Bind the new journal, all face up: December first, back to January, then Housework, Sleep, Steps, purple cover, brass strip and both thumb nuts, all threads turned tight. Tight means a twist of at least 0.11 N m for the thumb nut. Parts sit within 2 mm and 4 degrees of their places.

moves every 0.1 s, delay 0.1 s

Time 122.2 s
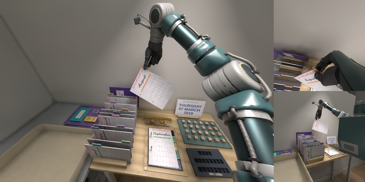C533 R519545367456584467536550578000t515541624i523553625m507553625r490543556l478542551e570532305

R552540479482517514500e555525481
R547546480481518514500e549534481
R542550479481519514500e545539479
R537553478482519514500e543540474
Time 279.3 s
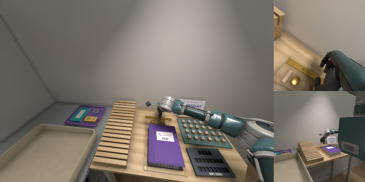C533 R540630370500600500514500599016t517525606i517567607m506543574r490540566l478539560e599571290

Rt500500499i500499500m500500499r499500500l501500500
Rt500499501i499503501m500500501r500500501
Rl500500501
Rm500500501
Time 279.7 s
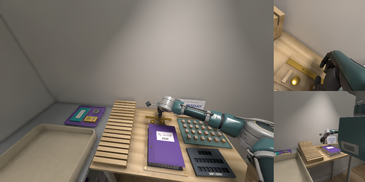C533 R540630370500600500514500599016t517525607i517569608m506543574r490540566l479539560e599571290

hold
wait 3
R499500499500499500500
hold
hold
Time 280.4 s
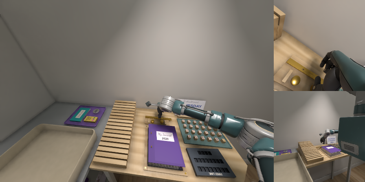C533 R539630370500600500513500599016t517525607i517569608m506543574r490540566l479539560e599571290

R499500499
R499501499
R499501499
R500501499
R499502499
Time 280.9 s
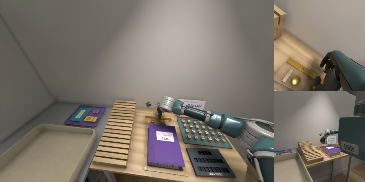C533 R539631370500600500513500599016t517525607i517569608m506543574r490540566l479539560e599571290

R499502499
R499502499
R499503499
R499504499
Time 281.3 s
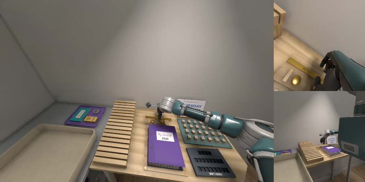C533 R539632370500600500513500599016t517525607i517569608m506543574r490540566l479539560e599572290

R499504499
R499505499
R499506499
R499505499
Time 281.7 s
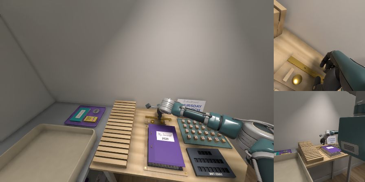C533 R539635370500600500513500599016t517525607i517569608m506543574r490540566l479539560e599573290

hold
R499500499
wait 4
R500499499
hold
hold
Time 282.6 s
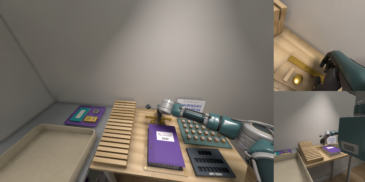C533 R540636370500600500513500599016t517525607i517569608m506543574r490540566l479539560e599573290

hold
R499500499
R499503499
R499505499
R499505499
R499504499
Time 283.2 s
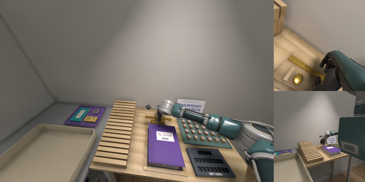C533 R540637370500600500513500599016t517525607i517569608m506543574r490540566l479539560e599574290

R499504499
R499504499
R499505499
R499505499
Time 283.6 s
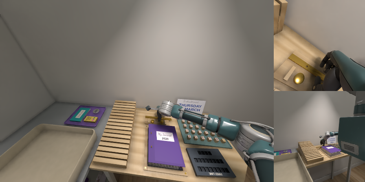C533 R540639370500600500513500599016t517525607i517569608m506543574r490540566l479539560e598575290

R499505499
R500504499
R500504499
R500504499
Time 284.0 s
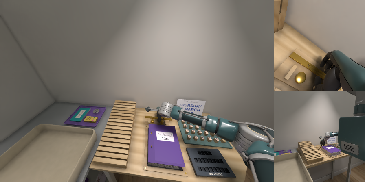C533 R540641370500600500513500599016t517525607i517569608m506543574r490540566l479539560e598576290

R499505499
R499505499
R499505499
R499505499
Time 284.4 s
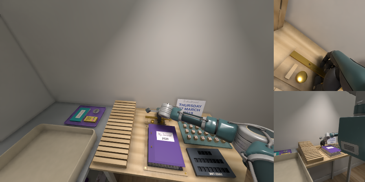C533 R540644370500600500513500599016t517525607i517569608m506543574r490540566l479539560e598577290

R499499499
hold
hold
hold
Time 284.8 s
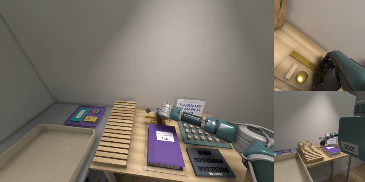C533 R540644370500600500513500599016t517525607i517569608m506543574r490540566l479539560e598577290

hold
Ri500499500
hold
R499500499
R499501499
hold
R499502499t501504500i501496500
Rt501505500i501495500
hold
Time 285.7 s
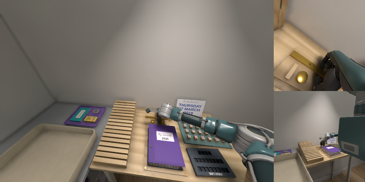C533 R540644370500600500513500599012t517528606i518565607m506543574r490540566l479539560e598578290

Ri500495500
Rt500502500
Rt500502500i500496500
Rt500503500i500501500
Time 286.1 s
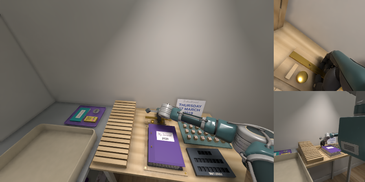C533 R540644370500600500513500599007t517530606i518561607m506543574r490540566l479539560e598578290

Rt500500499i500499500
Rt501505498i501494498m500500498r500500498l500500498
Rt501510496i502489495m500500497r500500497
Rt502513494i503487493m500500497l501500497
Rm500500497r500500497
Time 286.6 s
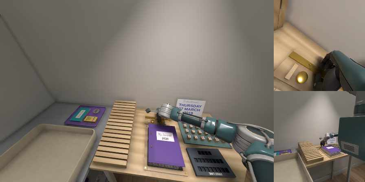C533 R540644370500600501513500599005t518532606i519561607m506543572r490540563l479539558e598578290

Rt501514493i502485492m500500497r500500497l501501497
Rm500500497r500500497
Rm500500497r500500497l500500498
R499498498m500500497r500500497l500500498
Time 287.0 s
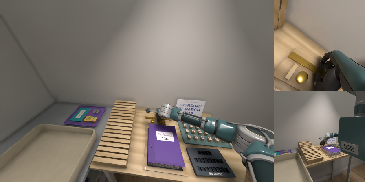C533 R540644370500600500513500599005t518532606i520561608m506543567r491540559l479539554e598578290

R500488498
R499477499500498500500m500500497r499501498l500501498
R498472498500493500500
R496474495500488500500
